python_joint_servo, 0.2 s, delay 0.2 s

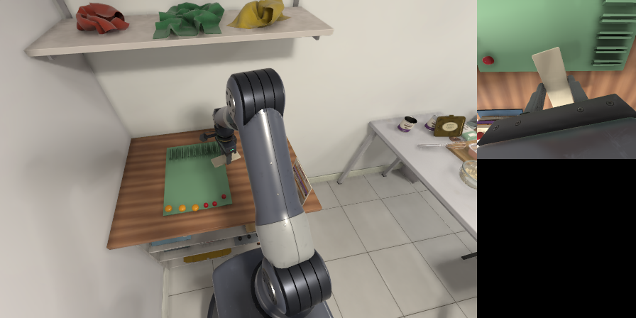R joints -3 51 77 1 51 -100, 579 34 76, 3 1 -100, 98 21 3, 46. Torso joints 510. Base. Head -16 50. Camera 16 133 741, 62 -17 -77, -27 -96 0
arm.servo_j([-0.058, 0.888, 1.336, 0.017, 0.885, -1.737])
arm.gripper.move(0.046)
torso.move(0.510)
base.move(0.000, 0.000, 0.000)
head.move(-0.271, 0.871)

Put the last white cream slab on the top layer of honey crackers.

arm.servo_j([0.175, 0.907, 1.287, 0.034, 0.901, -2.144])
arm.gripper.move(0.045)
head.move(-0.270, 0.871)
